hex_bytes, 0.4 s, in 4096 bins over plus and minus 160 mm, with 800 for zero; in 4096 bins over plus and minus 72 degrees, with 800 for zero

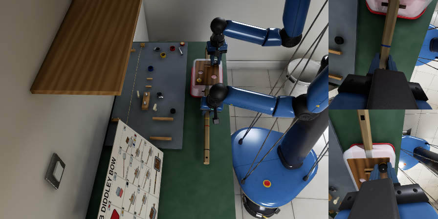R 186 1052 1075, 0 100 0, 100 0 7, 24. L 118 1089 782, -14 95 28, 98 17 -9, 23. Base. Camera 1142, -6 80 59, 100 8 0

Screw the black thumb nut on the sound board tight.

8008008007FF80082AFFF800800800800800800DFC800800800
